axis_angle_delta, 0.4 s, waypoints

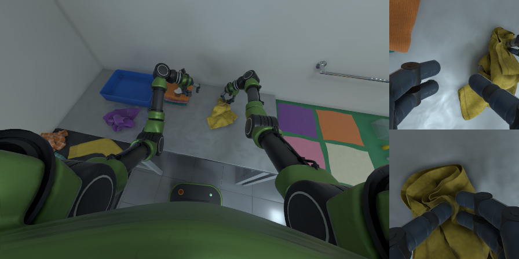R 739 -162 37, 0 11 -99, -24 -97 -10, 3, tips 0 -11 146, 12 10 147, -12 9 147. L 684 65 162, 23 -38 -89, 4 -91 40, 30, tips 0 24 145, 12 -23 146, -12 -23 147. Base. Head 5 62. Camera 100 5 784, 46 4 -88, 9 -100 0

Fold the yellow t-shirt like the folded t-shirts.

right position: 0.1 0.1 0.0; gripper: 0.0; thumb: 0.0 0.8 0.0; index: 0.0 -1.0 0.0; middle: 0.0 -0.9 0.0
left position: 0.0 0.0 0.0; gripper: 2.9; thumb: 0.0 0.0 0.0; index: 0.0 0.0 0.0; middle: 0.0 0.1 0.0
base: 0.0 0.0 0.0
